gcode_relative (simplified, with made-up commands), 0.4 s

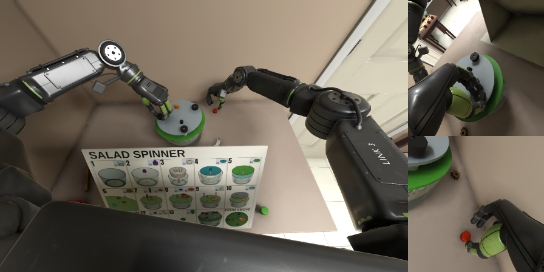R 621 38 45, 0 0 -100, 54 84 0, 35, tips 15 22 125, 24 72 126, 6 72 125, -10 40 66, -21 39 60. L 440 230 141, 1 0 -100, 16 99 0, 18, tips 16 -30 125, 24 -64 125, 6 -62 125, -10 -43 56, -22 -42 51. Base. Head 9 56. Camera 94 13 560, 55 8 -83, 15 -99 0

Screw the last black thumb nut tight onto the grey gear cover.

T1 G91 G1 X0.0 Y0.0 Z0.0 A0.0 B0.0 C0.0 S35.4
T2 G91 G1 X0.2 Y-0.2 Z5.4 A0.0 B0.0 C0.0 S2.9
